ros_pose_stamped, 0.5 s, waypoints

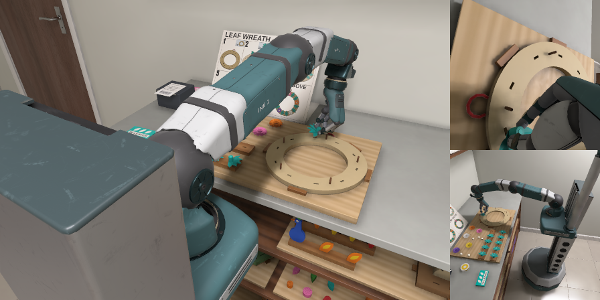R 704 -21 74, 8 52 -85, -59 -66 -46, 3, tips 16 34 124, 16 59 126, 7 45 64. Base. Camera -195 -259 595, 69 46 -56, 54 -84 -3
pose: {position: {x: 0.7035, y: -0.0209, z: 0.0738}, orientation: {x: -0.909, y: 0.313, z: 0.048, w: 0.270}}
gripper: {position: 0.0030}
thumb: {thumb_x: 0.0158, thumb_y: 0.0339, thumb_z: 0.1245}
index: {index_x: 0.0157, index_y: 0.0589, index_z: 0.1255}
middle: {middle_x: 0.0065, middle_y: 0.0450, middle_z: 0.0643}
base: {forward: 0.0000, left: 0.0000, turn_left: 0.000}

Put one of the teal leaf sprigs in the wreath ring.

pose: {position: {x: 0.7040, y: -0.0211, z: 0.0671}, orientation: {x: -0.908, y: 0.316, z: 0.047, w: 0.271}}
gripper: {position: 0.0000}
thumb: {thumb_x: 0.0168, thumb_y: 0.0407, thumb_z: 0.1226}
index: {index_x: 0.0167, index_y: 0.0522, index_z: 0.1235}
middle: {middle_x: 0.0065, middle_y: 0.0449, middle_z: 0.0649}
base: {forward: 0.0002, left: 0.0000, turn_left: 0.000}
